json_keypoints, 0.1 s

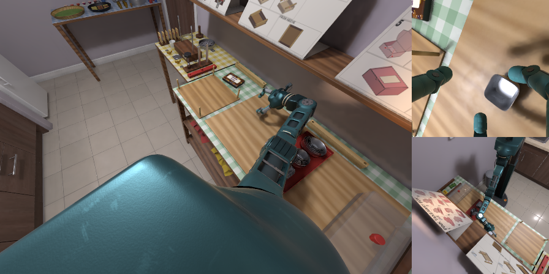R 690 260 83, 15 55 -82, -22 -79 -58, 78, tips 0 -47 152, 41 24 153, -41 24 153. Base. Head 49 59. Camera 75 51 651, 34 39 -85, 75 -66 0
{"arm": {"points": [671.3, 193.4, 180.9, 700.5, 298.5, 110.9, 678.7, 221.4, 54.6], "thumb": [0.0, -47.2, 152.2], "index": [41.0, 23.7, 152.7], "middle": [-40.9, 23.6, 152.7]}, "base": [0.0, 0.0, 0.000], "head": [0.852, 1.025]}

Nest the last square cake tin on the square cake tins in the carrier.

{"arm": {"points": [670.6, 192.7, 170.7, 699.5, 296.1, 99.6, 678.5, 222.3, 45.6], "thumb": [0.0, -44.2, 152.2], "index": [38.0, 22.7, 152.7], "middle": [-37.9, 22.6, 152.7]}, "head": [0.850, 1.025]}
